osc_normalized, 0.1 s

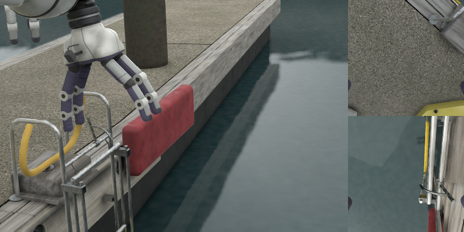R 875 31 202, 17 -12 -98, -82 53 -21, 202, tips 29 -117 235, 29 116 235, -29 116 235, -29 -116 235. L 660 361 387, 0 0 -100, 9 -100 0, 202, tips 29 117 235, 29 -117 235, -29 -117 235, -29 117 235. Camera 777 -1374 657, 18 93 -32, 98 -20 -4

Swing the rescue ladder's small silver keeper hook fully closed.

[0.031, -0.024, -0.004, 0.000, 0.000, 0.000, -1.00, 0.000, 0.000, 0.000, 0.000, 0.000, 0.000, 0.000, 0.000, 0.000, 0.000, 0.000, 0.000, 0.000, 0.000, 0.000, 0.000, 0.000, 0.000, -1.00, 0.000, 0.000, 0.000, 0.000, 0.000, 0.000, 0.000, 0.000, 0.000, 0.000, 0.000, 0.000]
